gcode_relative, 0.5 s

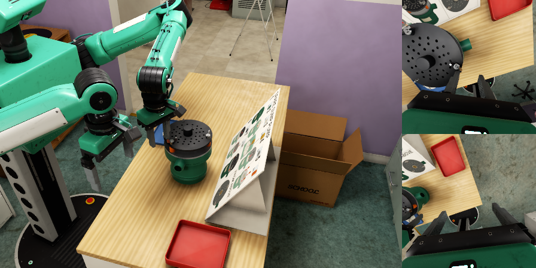R 585 -217 319, 1 0 -100, 0 -100 0, 110. L 543 36 204, 0 1 -100, -35 -94 -1, 45. Base. Camera 1014 -631 873, -34 70 -63, 90 45 1

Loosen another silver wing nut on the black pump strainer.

T1 G91 G1 X0.2 Y-0.7 Z-0.2
T2 G91 G1 X36.0 Y-7.6 Z0.7 A0.0 B0.0 C0.0 S44.5
